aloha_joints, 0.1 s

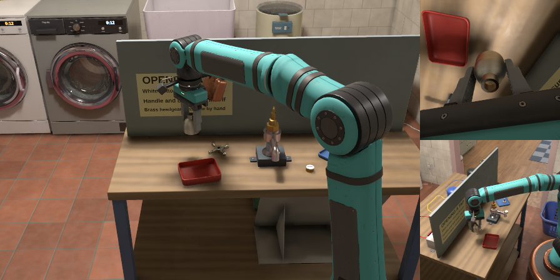R joints -11 7 91 0 82 90, 716 131 969, -1 -1 -100, 98 20 -1, 48. Camera -413 582 1646, 78 -35 -52, -42 -91 -2
[-0.199, 0.121, 1.585, -0.004, 1.438, 1.568, 0.43]

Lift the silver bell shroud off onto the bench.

[-0.258, 0.188, 1.575, 0.000, 1.375, 1.823, 0.36]
